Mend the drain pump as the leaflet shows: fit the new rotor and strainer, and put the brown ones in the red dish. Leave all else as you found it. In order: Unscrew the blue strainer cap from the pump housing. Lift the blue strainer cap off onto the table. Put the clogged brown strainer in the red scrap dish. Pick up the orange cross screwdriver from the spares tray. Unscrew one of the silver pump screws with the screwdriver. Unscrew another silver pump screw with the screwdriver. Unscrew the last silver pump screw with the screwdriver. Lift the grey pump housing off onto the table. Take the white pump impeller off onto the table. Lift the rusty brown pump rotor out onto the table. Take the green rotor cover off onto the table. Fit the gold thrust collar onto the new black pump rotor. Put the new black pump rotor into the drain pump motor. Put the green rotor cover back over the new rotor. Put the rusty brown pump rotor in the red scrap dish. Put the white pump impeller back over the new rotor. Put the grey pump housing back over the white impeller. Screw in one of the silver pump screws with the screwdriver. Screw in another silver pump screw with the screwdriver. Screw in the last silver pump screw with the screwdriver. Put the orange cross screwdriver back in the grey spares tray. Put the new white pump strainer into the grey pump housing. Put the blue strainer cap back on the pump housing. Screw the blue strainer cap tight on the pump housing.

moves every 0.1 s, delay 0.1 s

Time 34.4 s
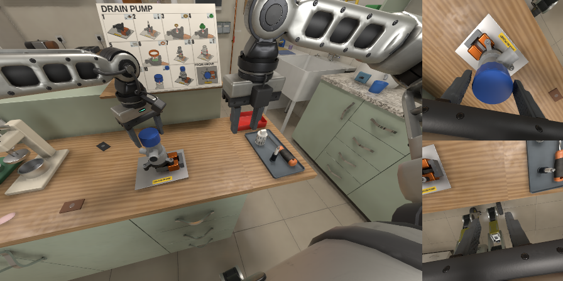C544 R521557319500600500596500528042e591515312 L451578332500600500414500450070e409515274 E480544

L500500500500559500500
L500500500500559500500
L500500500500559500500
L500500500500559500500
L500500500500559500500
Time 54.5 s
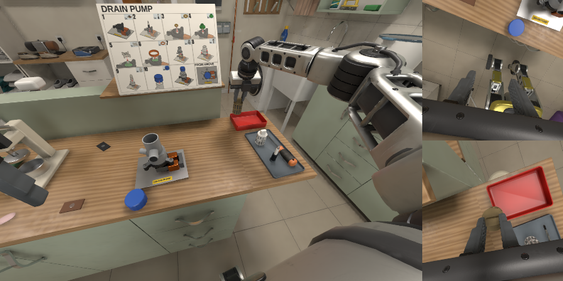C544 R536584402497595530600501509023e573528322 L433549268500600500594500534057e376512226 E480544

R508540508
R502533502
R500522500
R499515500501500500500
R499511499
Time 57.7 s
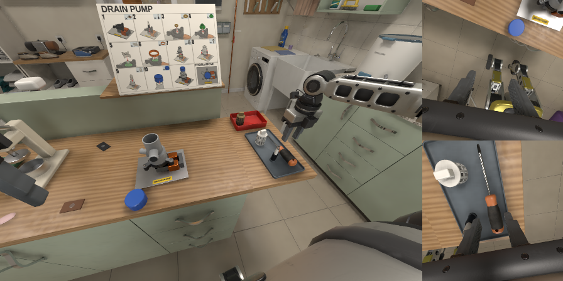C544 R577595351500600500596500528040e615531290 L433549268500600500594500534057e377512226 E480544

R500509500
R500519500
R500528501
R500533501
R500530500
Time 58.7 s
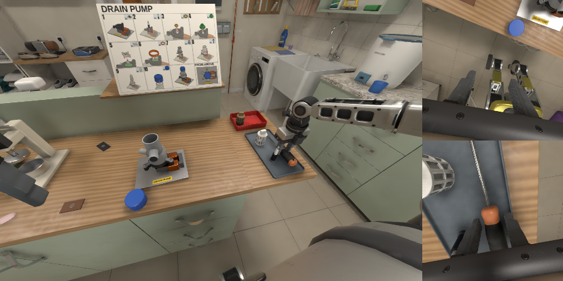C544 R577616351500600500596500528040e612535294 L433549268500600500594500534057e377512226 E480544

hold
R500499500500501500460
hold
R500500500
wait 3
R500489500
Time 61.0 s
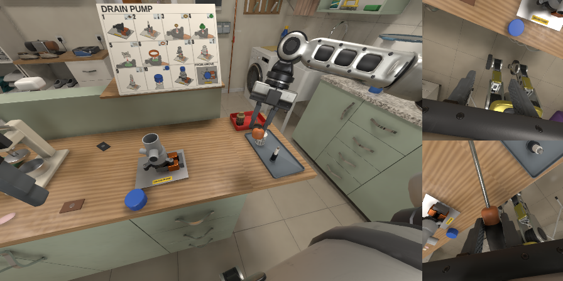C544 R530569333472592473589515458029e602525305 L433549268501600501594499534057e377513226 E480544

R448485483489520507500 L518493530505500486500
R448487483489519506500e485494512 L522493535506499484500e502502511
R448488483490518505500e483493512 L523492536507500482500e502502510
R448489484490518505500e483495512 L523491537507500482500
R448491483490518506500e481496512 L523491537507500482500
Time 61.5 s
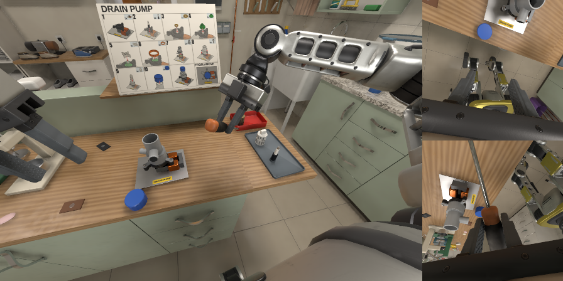C544 R499561323451581469564510424029e593522312 L445545288532594511588466533057e378514233 E480544

R448493484491518506500 L523490537507500482500
R450493485491518505500 L522490536507500482500
R454493487492516505500 L521490535507499483500
R465495491494512504500 L517492528506499486500
R478497494496508503500 L513494520504500490500
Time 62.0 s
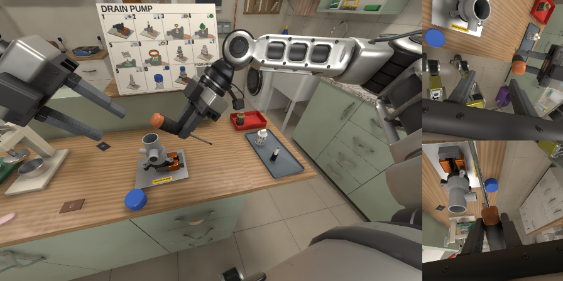C544 R476557315436572473540501408029e581520318 L456540305557579521574439528057e380519242 E480544

R490498497 L507497510502500495500
R497499499500502501500 L502499503501500498500
hold
hold
hold
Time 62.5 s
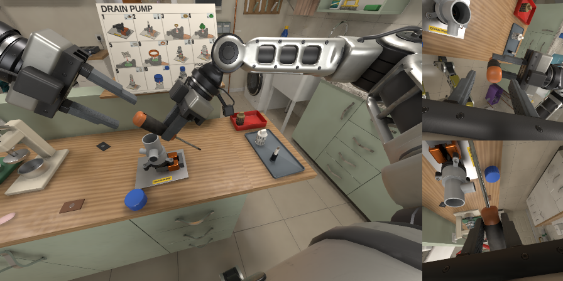C544 R471557314433570475534500406029e580519318 L458539309563574523570433526057e380520243 E480544

hold
R500500501
R500500502
hold
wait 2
L506506502
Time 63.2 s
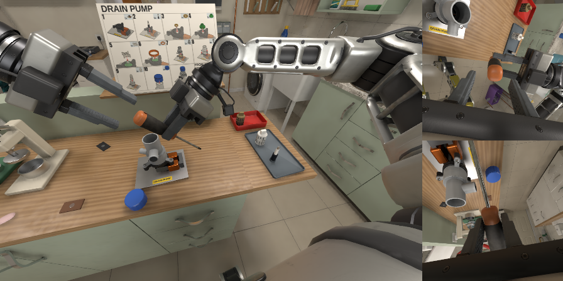C544 R471557314433570475534500406029e580519318 L458539309563574523570433526057e380520243 E480544

L512512504
L515517506501499501500
L516519507
L516519506e505502510
L516518505
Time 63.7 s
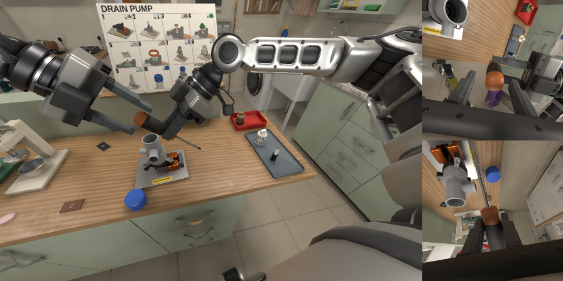C544 R471557314433570475534500406029e580519318 L465547312562575524570433526057e383522248 E480544

L512514505
L509511503
L505506502
hold
hold
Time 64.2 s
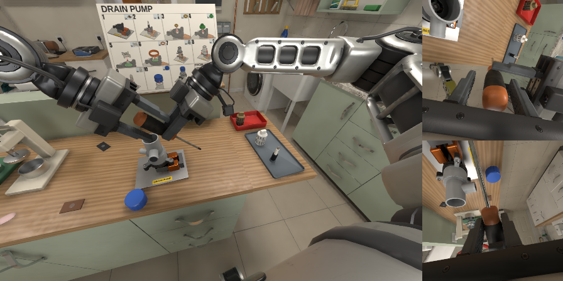C544 R471557314433570475534500406029e580519318 L470553314562574524570433526057e384524251 E480544

L499500500500500500460
L499500500500500500460
L500499500500500500460
L500500500500500500470
hold
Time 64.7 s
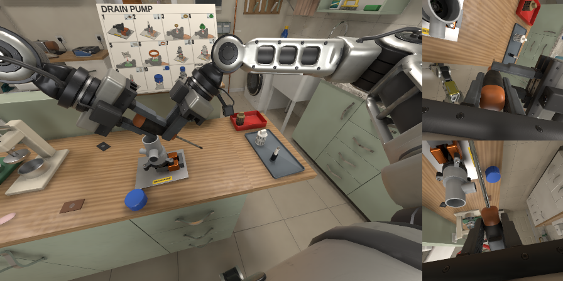C544 R471557314433570475534500406029e580519318 L470553314562574525570433526029e384524251 E480544

hold
R500500500500500500527
hold
hold
L500500500
R502499500
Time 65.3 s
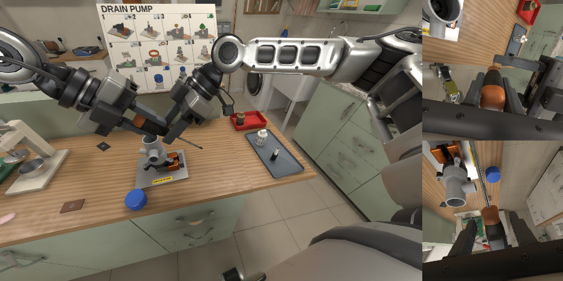C544 R471557314433570475534500406056e580519318 L470553314562574525570433526029e384524251 E480544

R508493502
R514485505
R521477508
R525473509e518492489
R521477507
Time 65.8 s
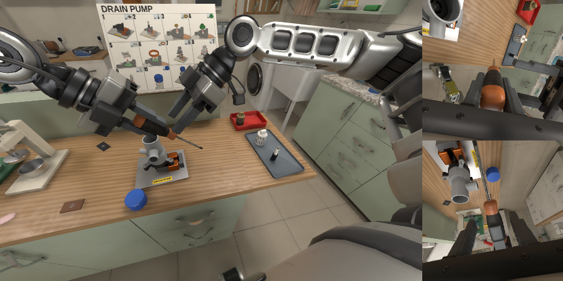C544 R480547317433570476534500406056e587517315 L470553314562574525570433526029e384524251 E480544

R514486505
R506494503
R502498501
hold
hold
hold
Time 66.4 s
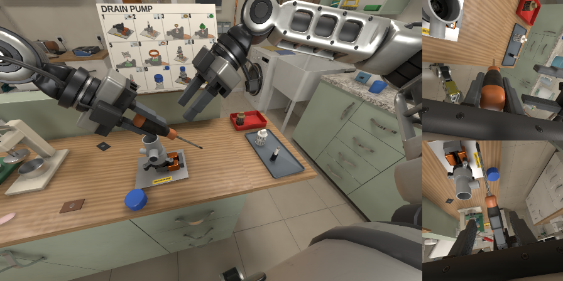C544 R484544319433570475534500406056e589516313 L470553314562574525570433526029e384524251 E480544

hold
R499500500
R499500499
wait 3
R506502500503494498500 L500497504499502506500
R513505499507488495503 L501494508498505514500
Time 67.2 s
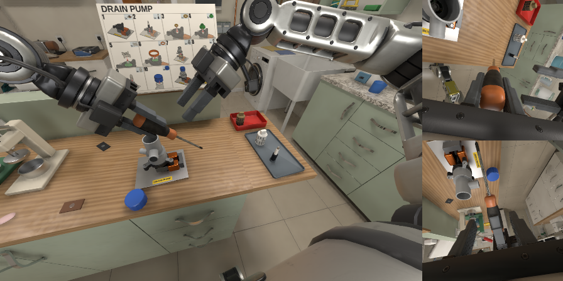C544 R484544319434571475535500407056e589516313 L470553314561575524571434526029e386523253 E480544

R519509499510484493500 L505492514496508524500
R522510499512482491500 L507492518495511532500
R523510499512480490500 L504497519495514532500
R523510499512480491500 L498504519496515528500e549477528
R522510499512480491500 L493510517496516523500e541486521
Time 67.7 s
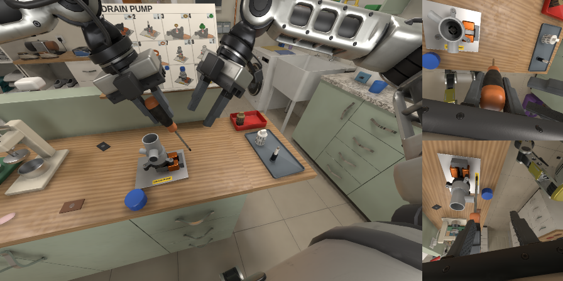C544 R495548318455585472565510424059e588516313 L471550322521597508597478512029e409507271 E480544

R523510500513480490504 L491513514496515519500
R523509500513480490500 L488515510498511511500
R523509500512480490500 L486516507500507505500
R522509501512480490500e502493497 L486514504500505501500
R523509501512480491500e502496497 L489511503500504500500
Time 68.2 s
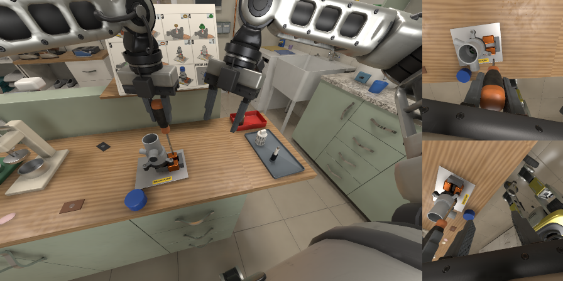C544 R509554318483597483592510461063e589513313 L465559329498600502600502490029e416508276 E480544

R523508502512480491500e504498497 L495506501
R521508502511481491503
R517506501509485493500 L500500500500500501500
R511504501507490495500
R506502500504495497500
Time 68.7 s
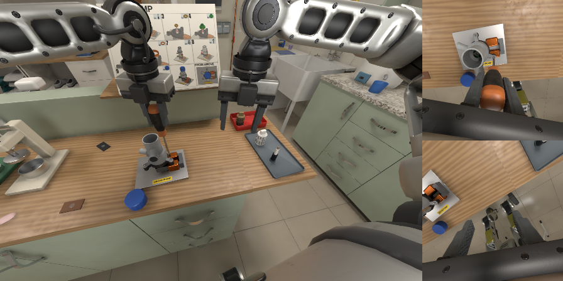C544 R519558319499600499600501492066e591513311 L463560329498600502599502488029e415509276 E480544

hold
R500500500
hold
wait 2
L500503500
L500507500
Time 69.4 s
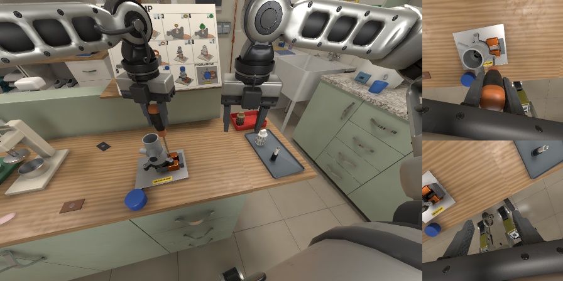C544 R519558319500600500600500493066e591513311 L464560329498600502599502488029e415509276 E480544

L500508500
L500506500
L500505499
L500505499500496499500
L500503500500475499500
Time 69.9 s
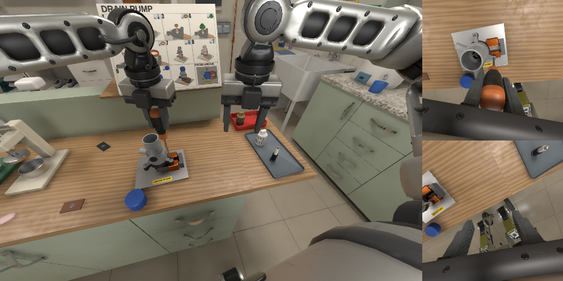C544 R519558319500600500600500493066e591513311 L463564329498600502600502491029e414511276 E480544

L500501500500453500500
L500501499500443500500
L500501499500441500500e504491499
L500500499500441500500
L500500500499441500500
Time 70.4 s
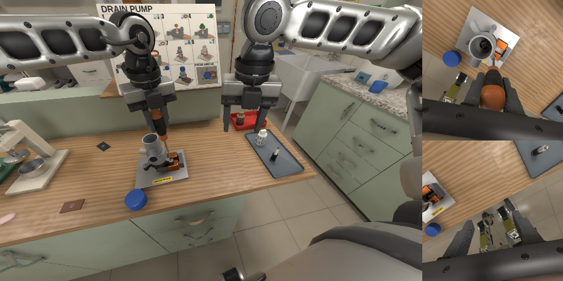C544 R519558319500600500600500493066e591513311 L463564329498600500569502572029e416507276 E480544

L501500499499441500500
L501500499500441500500
L501500499500441500500e504490498
L501500500500441500500
L501500500500441500500
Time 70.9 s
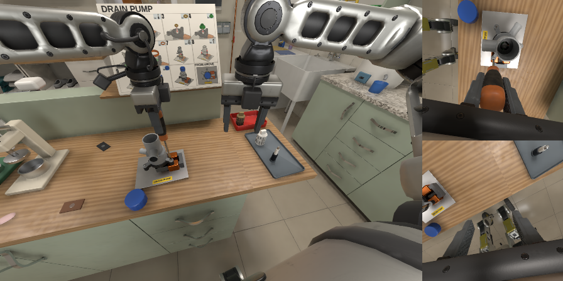C544 R519558319500600500600500493066e591513311 L464564329499600498465502594029e418503275 E480544

L501500500500441500500
L501500500500441500500
L501500501500441500500e505489497
L500500501500441500500
L500500501500441500500
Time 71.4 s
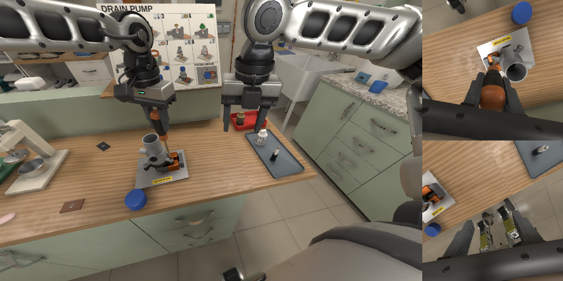C544 R519558319500600500600500493066e591513311 L464564329502600498400502498029e420498273 E480544

L500500501500442500500
L500500501500442500500e508486495
L500500501500441500500
L500500501500441500500
L500500501500441500500
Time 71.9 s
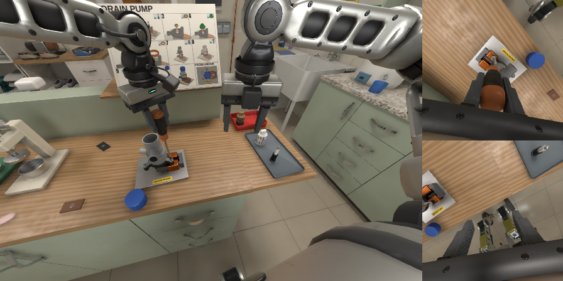C544 R519558319500600500600500493066e591513311 L464564329503600501448502415029e424491271 E480544

L500500500500445500500
L500496500501466500500
L500491500500492500500
L500492501500523500500
L500498500500547500500e492508503
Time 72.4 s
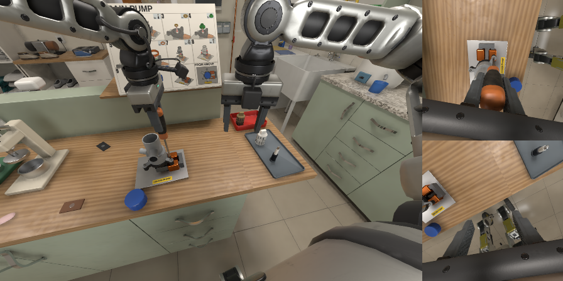C544 R519558319500600500600500493066e591513311 L464562329502600502502502400029e426488269 E480544

L500501500500557500500
L500502499500558500500
L500501499500559500500
L500501499500559500500
L500500500500558500500
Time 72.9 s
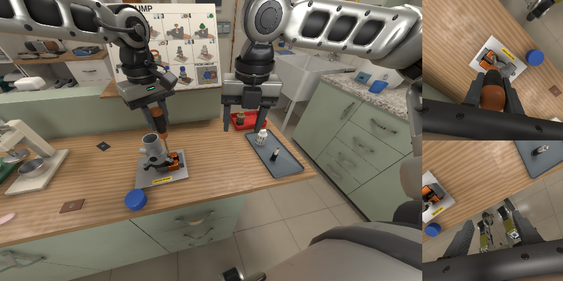C544 R519558319500600500600500493066e591513311 L464562329503600499408502461029e421495272 E480544

L500500500500559500500
L500500499500559500500e497508503
L500500499500559500500
L500499499500559500500
L499500499500559500500
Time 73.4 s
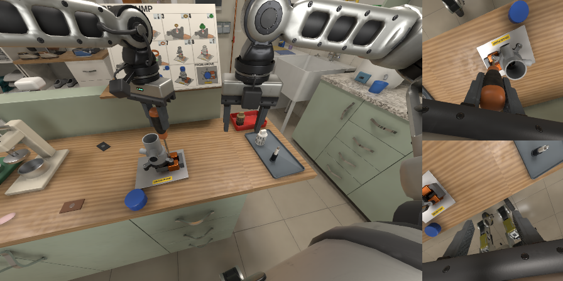C544 R519558319500600500600500493066e591513311 L464562328500600497424502565029e419501274 E480544

L499500500500559499500
L499500500500559500500
L499500500500559500500e498505501
L500500500500559500500
L499500501500559500500
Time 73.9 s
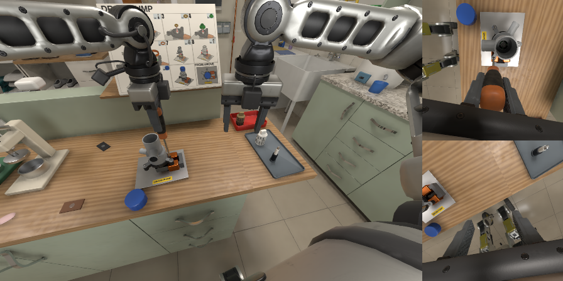C544 R519558319500600500600500493066e591513311 L464562328498600498515502599029e417506275 E480544

L500500501500559500500
L500500500500559500500
L500500500500559500500
L500500501500559500500e498503500
L500500501500555500500
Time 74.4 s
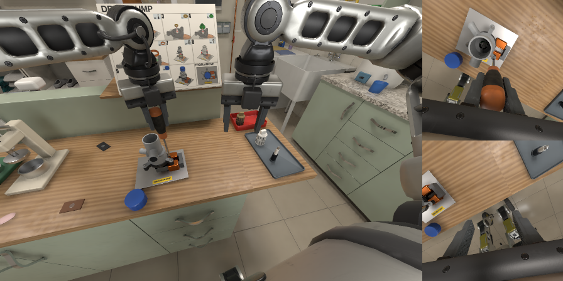C544 R519558319500600500600500493066e591513311 L463563329498600501595501530029e415510276 E480544

L500503500500534501500
L500507500500508501500
L500505500500477500500
L499502500500453500500
L500500499500443500500
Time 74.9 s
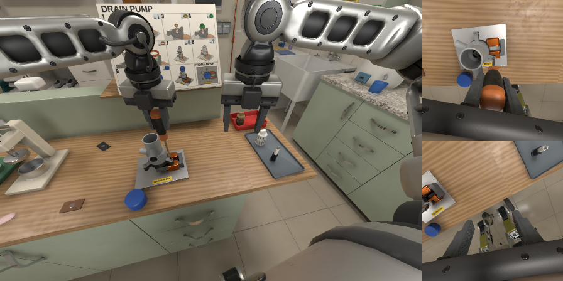C544 R519558319500600500600500493066e591513311 L463564329498600501597502525029e415510276 E480544

L500500499500441500500
L500500499500441500500
L500500499500441500500e504491499
L501500499499441500500
L501500499499441500500
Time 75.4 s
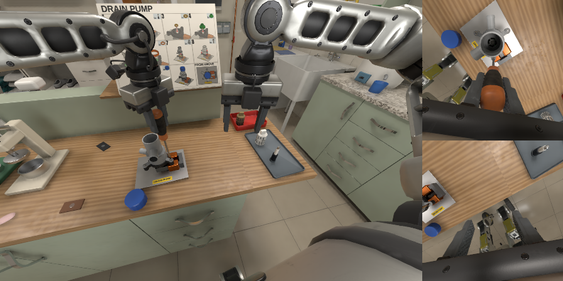C544 R519558319500600500600500493066e591513311 L464564329498600499520502598029e417507275 E480544

L501500499500441500500
L501500500500441500500e503491498
L501500500499441500500
L501500500499441500500
L501500500500441500500
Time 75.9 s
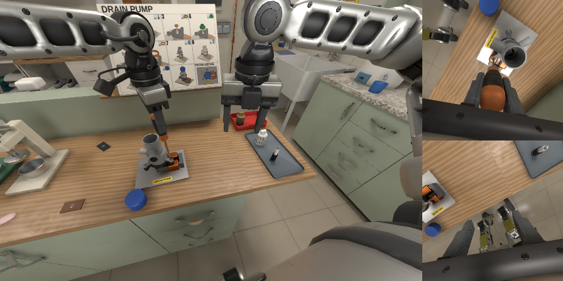C544 R519558319500600500600500493066e591513311 L464564329500600497428502569029e418503274 E480544

L501500500500441500500e504488496
L501500501500441500500
L501500501500441500500
L500500501500441500500
L500500501500441500500
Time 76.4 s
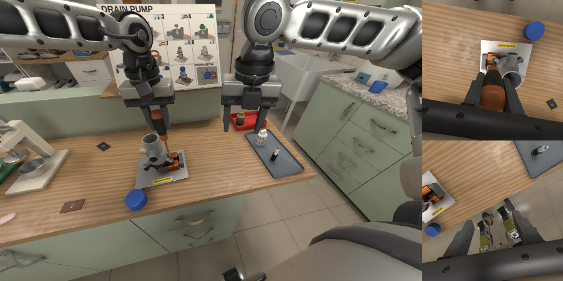C544 R519558319500600500600500493066e591513311 L464564329502600499406502465029e420497272 E480544

L500500501500441500500e508485494
L500500501500441500500
L500500500501441500500
L500500500501446500500
L499500501500466500500
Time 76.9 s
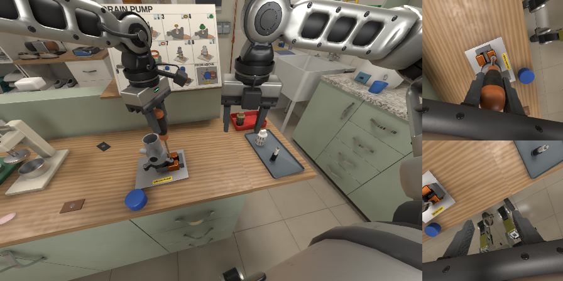C544 R519558319500600500600500493066e591513311 L464564329502600502498502400029e425489270 E480544

hold
L500500501500498500500
hold
L500500500
hold
L500496500
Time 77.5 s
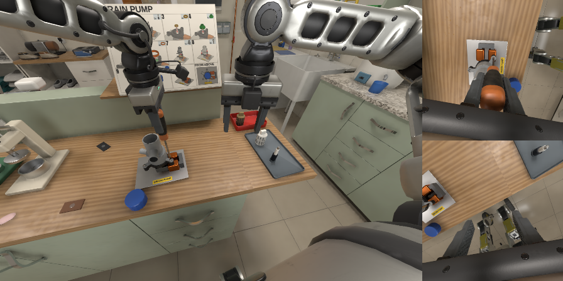C544 R519558319500600500600500493066e591513311 L464564329501600502509502400029e426489270 E480544

L500493500500504500500
L500494499500525500500
L500498499500547500500
L501501500500557500500
L500502500500558500500e492512504
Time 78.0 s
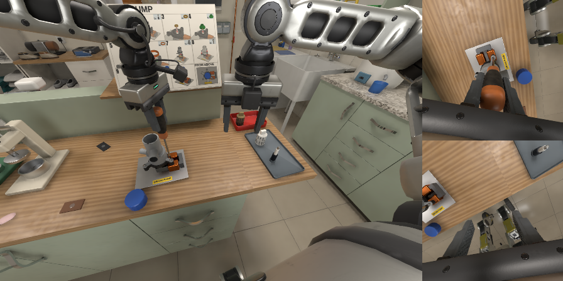C544 R519558319500600500600500493066e591513311 L464562329502600501452502412029e423492271 E480544

L500501499500559500500
L500500499500559500500
L500500499500559500500
L500500500500559500500
L500500500500559500500
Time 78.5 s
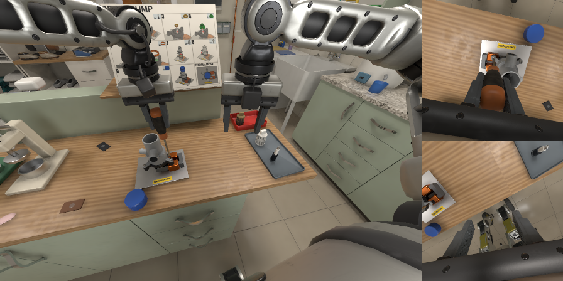C544 R519558319500600500600500493066e591513311 L464563329501600498401502516029e419499273 E480544

L500500499500559500500e498508503
L499500499500559499500
L499500499500559499500
L499500500500559500500
L500500500500559500500
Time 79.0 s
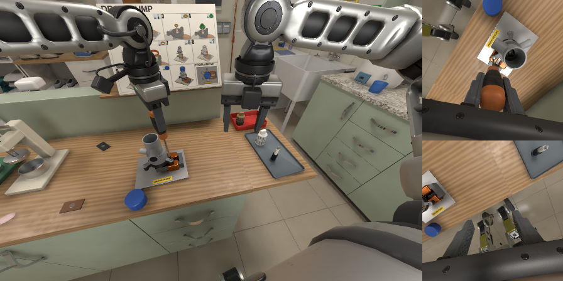C544 R519558319500600500600500493066e591513311 L464563328500600497460502592029e417504275 E480544

L500500500500559500500e499505502
L499500500500559500500
L499500500500559500500
L499500501500559500500
L500499501500559500500
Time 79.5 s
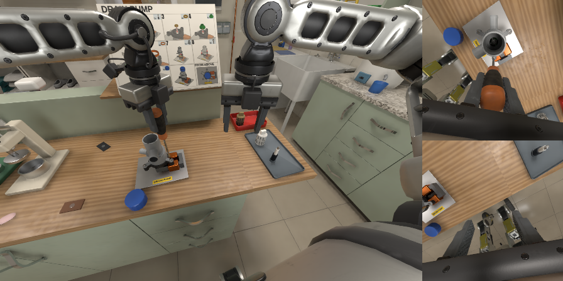C544 R519558319500600500600500493066e591513311 L463563329498600500565502576029e416508276 E480544

L500500500500559500500
L500500501500559500500e498504500
L500501501500555500500
L500504501500534500500
L500507500500508500500
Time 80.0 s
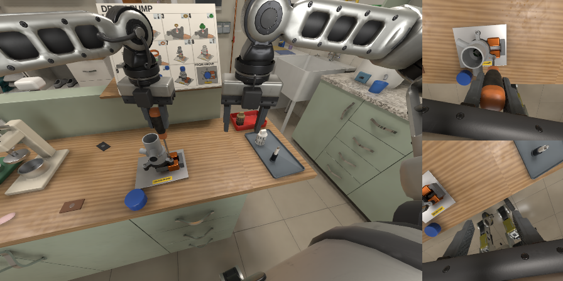C544 R519558319500600500600500493066e591513311 L464564329499600502599502489029e414511276 E480544

L500504499500477500500
L500502499500453501500
L500502499499442501500
L500502499499440500500e505492500
L500502499500440500500
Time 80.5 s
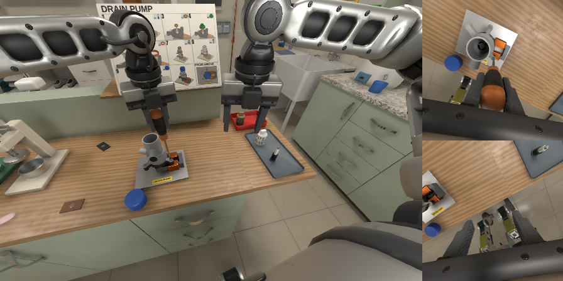C544 R519558319500600500600500493066e591513311 L464564329498600500570502572029e416509276 E480544

L500502499500440500500
L500502499499440500500
L501502499499440500500
L501502499499440500500
L501502499499440500500e504490498
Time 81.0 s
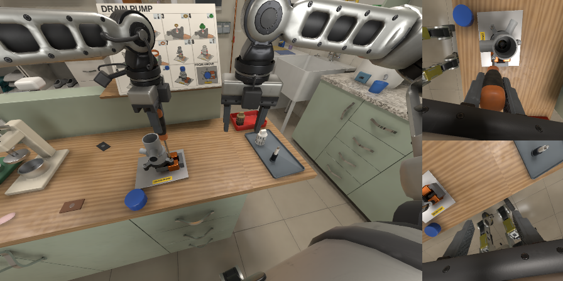C544 R519558319500600500600500493066e591513311 L464564329499600498466502594029e417506275 E480544

L501502499499440500500
L501502499499440500500
L501502500499440500500
L501502500499440500500
L501502500500440500500
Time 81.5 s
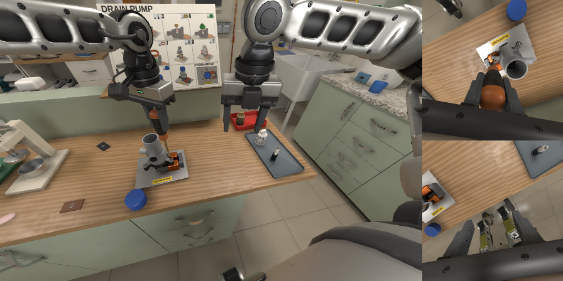C544 R519558319500600500600500493066e591513311 L464564329502600498401502510029e418501274 E480544

L501502500500440500500e504487495
L501502501500440499500
L501502501500441500500
L501502501500441500500
L500502501500440500500
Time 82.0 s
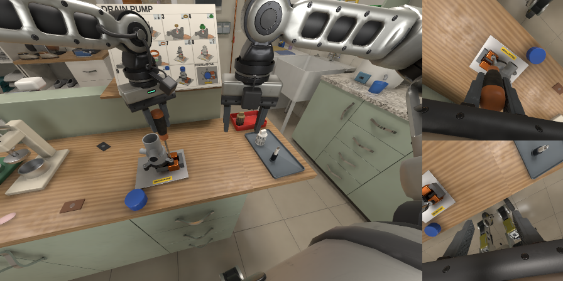C544 R519558319500600500600500493066e591513311 L464564329502600500438502421029e421494272 E480544

L500502501500440500500e511485494
L500501500500445500500
L500497500500466500500
L500493500500492500500
L500493500500523500500
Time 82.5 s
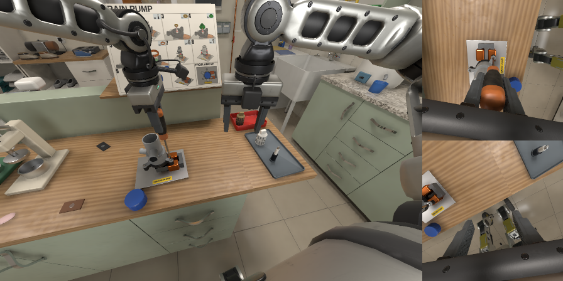C544 R519558319500600500600500493066e591513311 L464562329501600502502502400029e425489269 E480544

L500497500500547500500
L500501500500557500500
L501502500500558500500
L501501499500559500500
L500500499500559499500e494511504
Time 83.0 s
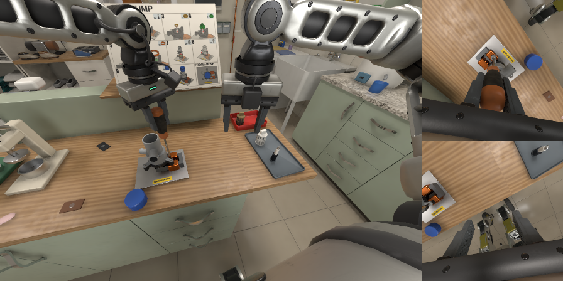C544 R519558319500600500600500493066e591513311 L464562329502600500419501441029e420496272 E480544

L500500500500559499500
L500500499500559500500
L500500499501559500500
L499500500500559500500
L499500500500559500500
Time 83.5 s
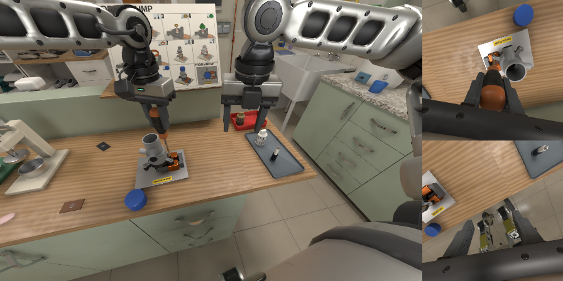C544 R519558319500600500600500493066e591513311 L464562328501600497418502557029e418502274 E480544

L500500500500559500500e499506502
L499500499500559500500
L499500499500559500500
L500500500500559500500
L500500501500559500500
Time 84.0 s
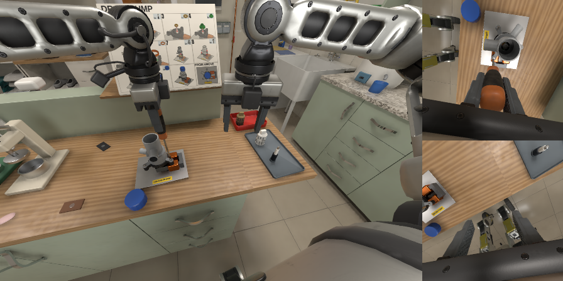C544 R519558319500600500600500493066e591513311 L464562328498600498504502600029e417506275 E480544

L500500501500559500500
L499499500500559500500e497504500
L499500500500559500500
L500500501500559500500
L500500501500559500500
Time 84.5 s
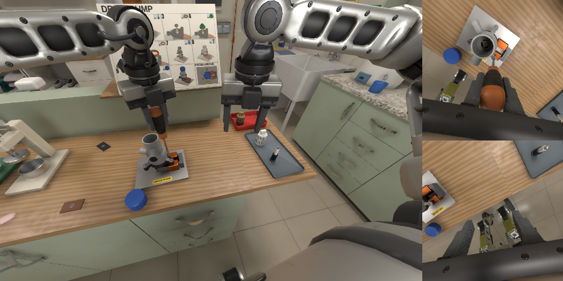C544 R519558319500600500600500493066e591513311 L464563329498600501592501540029e415510276 E480544

L500500501500554501500
L500504500500534501500
L501507500
L500505500500502500500
L500505500
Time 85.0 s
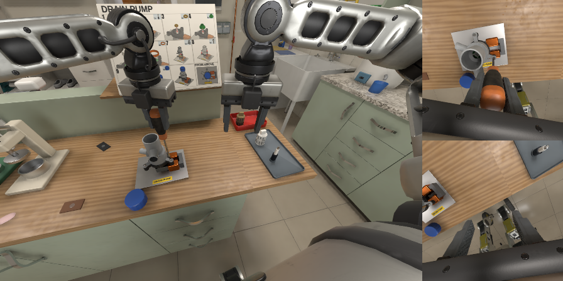C544 R519558319500600500600500493066e591513311 L464563329498600502599503488029e414513276 E480544

hold
hold
L499503500499474500500e502496500
L499503499499449500500
L499502499499441501500
